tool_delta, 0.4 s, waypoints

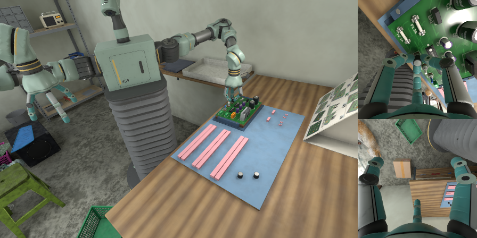R -470 307 531, 0 100 0, 96 0 28, 142, tips 0 -82 147, 71 41 147, -71 41 147. L 246 554 901, 0 100 1, 76 0 -65, 14, tips 0 16 147, 13 -8 146, -12 -8 146. Base. Camera 624, -7 59 80, 99 12 0

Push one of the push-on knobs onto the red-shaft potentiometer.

R499501500500500500500 L501500497500500500514t500507500i506497500m493496500 B500500500
